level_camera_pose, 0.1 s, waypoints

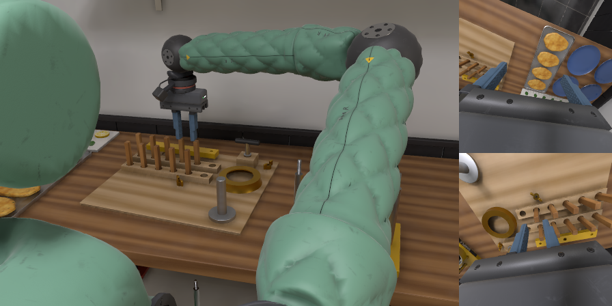R -121 445 1043, 0 100 0, -94 0 34, 30. L -494 267 937, 0 100 0, -99 0 15, 110. Camera 582, -1 43 90, 100 2 0
R470611511500600500406500534030 L377567484500600500401500515110

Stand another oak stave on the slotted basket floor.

R469615511500600500406500533030
